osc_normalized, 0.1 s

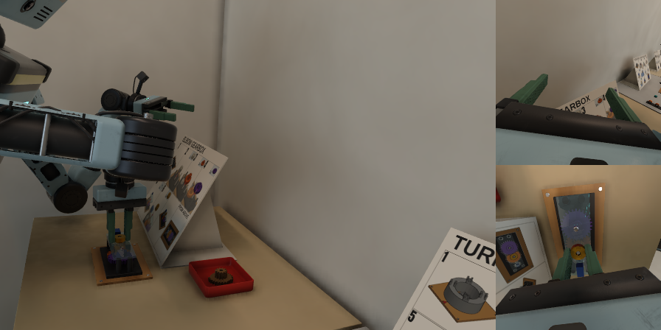R 355 50 66, 0 -1 -100, -96 -28 0, 25. L 516 264 348, 84 -53 -6, -54 -82 -18, 110. Base. Camera 367 -894 428, 29 94 -19, 96 -28 7

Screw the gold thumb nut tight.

[0.003, 0.002, -0.001, -0.010, 0.009, -0.224, 0.73, 0.000, 0.000, 0.000, 0.000, 0.000, 0.000, -1.00, 0.000, 0.000, 0.000]
